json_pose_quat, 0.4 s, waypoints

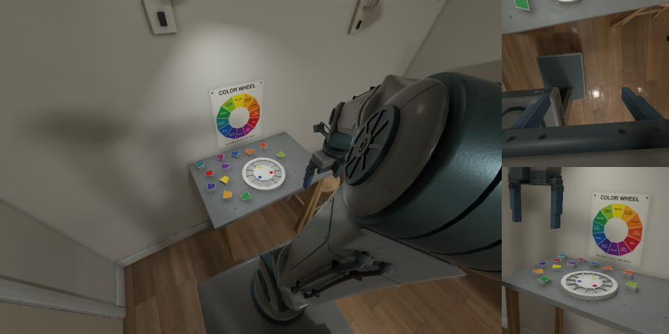R 248 -245 298, 0 0 -100, 0 -100 0, 110. Base. Camera -3 118 750, 63 -28 -72, -40 -92 0
{"arm": {"position": [0.248, -0.245, 0.298], "rotation": [0.000, -1.000, 0.000, 0.000], "gripper": 0.110}, "base": [0.000, 0.000, 0.000]}

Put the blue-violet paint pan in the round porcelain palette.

{"base": [0.078, 0.000, 0.001]}
